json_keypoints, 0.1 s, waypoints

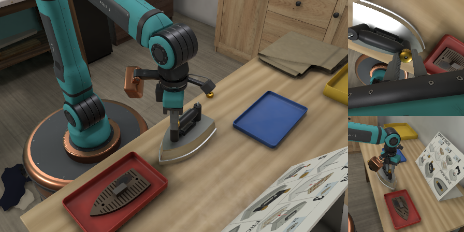R 591 15 119, 0 0 -100, 66 -75 0, 24. Camera 1005 -390 668, -53 51 -68, 70 71 -1
{"arm": {"points": [590.7, 15.0, 239.1, 576.3, 31.6, 119.0, 605.8, -1.6, 119.1]}}

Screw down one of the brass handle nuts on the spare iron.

{"arm": {"points": [591.0, 15.8, 239.1, 586.7, 31.2, 119.1, 595.7, 0.0, 119.1]}}
